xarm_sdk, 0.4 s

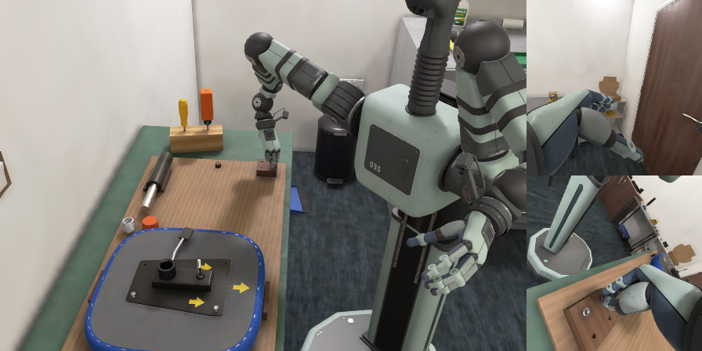R 83 -496 63, 1 -2 -100, 34 94 -2, 2, tips 12 31 105, 21 44 106, 5 47 105, -8 35 51. L 434 309 469, 75 -47 -47, -61 -76 -23, 81, tips 13 10 103, 18 -89 104, 3 -89 105, -11 -90 102. Base. Camera 944 594 992, -49 -65 -58, -81 59 2
right.set_servo_cartesian([83.1, -496.2, 63.5, -179.1, 0.9, 160.1])
right.set_gripper_position(19)
right.move_thumb(12.4, 30.7, 104.6)
right.move_index(20.9, 43.6, 106.0)
right.move_middle(5.2, 46.6, 105.1)
right.move_ring(-8.3, 34.6, 50.8)
left.set_servo_cartesian([433.5, 309.3, 469.1, -154.3, -58.3, -61.4])
left.set_gripper_position(850)
left.move_thumb(12.6, 10.3, 103.3)
left.move_index(17.8, -89.0, 104.3)
left.move_middle(3.3, -89.5, 105.3)
left.move_ring(-10.6, -90.1, 102.1)
base.move(0.0, 0.0, 0.0)

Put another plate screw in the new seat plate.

right.set_servo_cartesian([86.0, -495.5, 93.2, -179.1, 0.8, 159.9])
right.set_gripper_position(0)
right.move_thumb(14.0, 36.7, 102.7)
right.move_index(19.8, 40.4, 104.8)
right.move_middle(5.1, 43.8, 103.6)
right.move_ring(-8.3, 34.6, 50.3)
left.set_servo_cartesian([433.5, 309.2, 469.1, -154.2, -58.3, -61.4])
base.move(-0.1, -0.1, 0.0)
